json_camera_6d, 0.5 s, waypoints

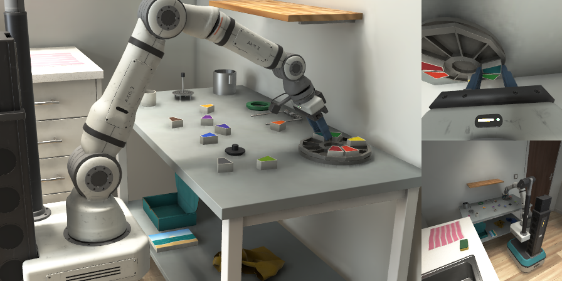R 312 -23 1577, 48 77 42, -32 -29 90, 43. Base. Camera 498, 1 -95 -31
{"arm": {"position": [0.312, -0.023, 1.577], "rotation": [-0.815, 0.570, -0.106, -0.323, -0.294, 0.900], "gripper": 0.043}, "base": [0.000, 0.000, 0.000]}

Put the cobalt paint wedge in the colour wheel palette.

{"arm": {"position": [0.312, -0.023, 1.577], "rotation": [-0.821, 0.560, -0.110, -0.323, -0.297, 0.899], "gripper": 0.059}, "base": [0.000, 0.000, 0.000]}
